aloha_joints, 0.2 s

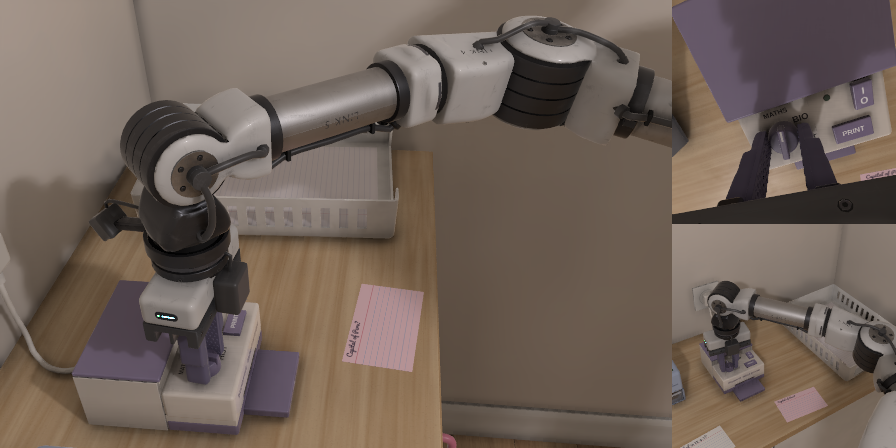R joints -22 99 -93 64 -81 91 -133, 621 522 73, 1 1 -100, 62 -78 -1, 26. Torso joints 521. Camera 198 710 567, 62 -51 -60, -64 -77 0
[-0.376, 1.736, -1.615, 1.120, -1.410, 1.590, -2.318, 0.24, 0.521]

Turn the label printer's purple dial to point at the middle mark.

[-0.377, 1.740, -1.622, 1.120, -1.405, 1.587, -2.160, 0.16, 0.521]
